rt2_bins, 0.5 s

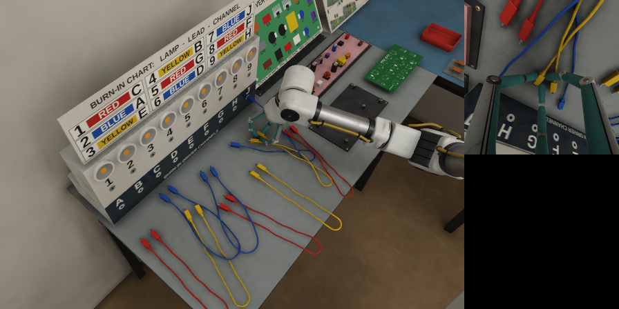R 608 -405 14, 31 -1 -95, 4 100 0, 16, tips 0 -15 200, 11 8 198, -12 8 199. Base. Camera 266 264 957, 32 -48 -82, -82 -57 1

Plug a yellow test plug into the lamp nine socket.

0 127 128 127 126 71 128 255 128 130 127 125 127 127 131 126 127 128 128 128
